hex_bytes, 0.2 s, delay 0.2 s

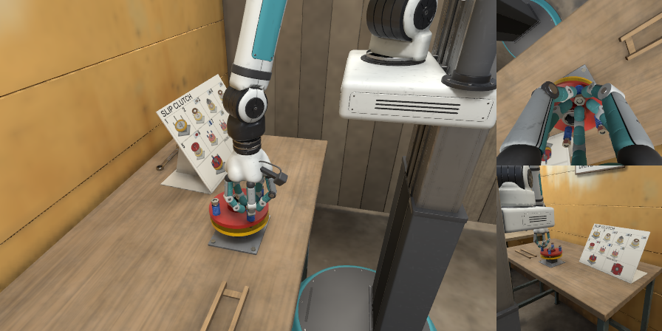R -16 461 594, 0 100 0, -98 0 21, 25, tips 0 -20 146, 19 -6 147, 12 16 147, -12 16 147, -19 -6 147. Base. Camera 591, -2 51 86, 100 4 0

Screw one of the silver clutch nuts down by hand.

7FE7F9800800800301D75800800800800800800800800800800800800800800800800800800
